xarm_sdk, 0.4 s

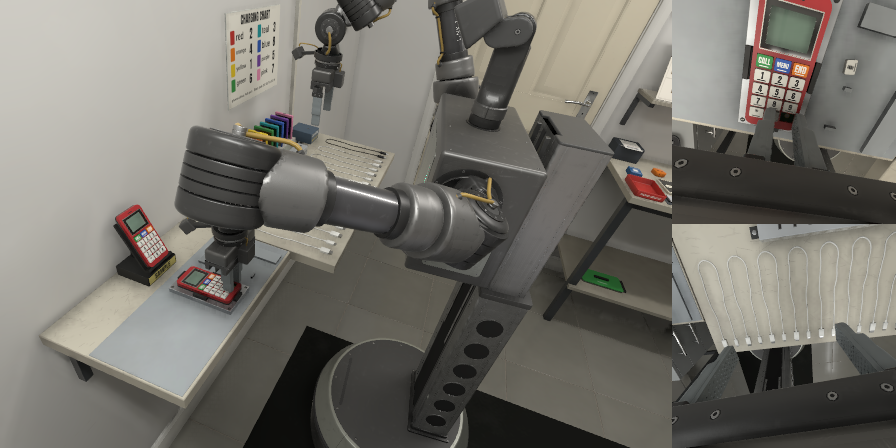R 421 -179 277, 0 0 -100, 0 -100 0, 110. L 476 257 39, 0 0 -100, -10 -99 0, 20. Base. Camera 208 790 645, 10 -80 -59, -96 -22 14
right.set_servo_cartesian([421.5, -179.0, 276.6, -180.0, 0.0, 0.0])
right.set_gripper_position(850)
left.set_servo_cartesian([475.9, 256.9, 39.4, -179.8, -0.1, -6.0])
left.set_gripper_position(158)
base.move(0.0, 0.0, 0.0)

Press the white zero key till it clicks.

right.set_servo_cartesian([421.6, -178.6, 276.5, -180.0, 0.0, 0.0])
left.set_servo_cartesian([475.7, 256.6, 30.7, -179.9, -0.1, -6.0])
base.move(0.1, 0.0, 0.0)
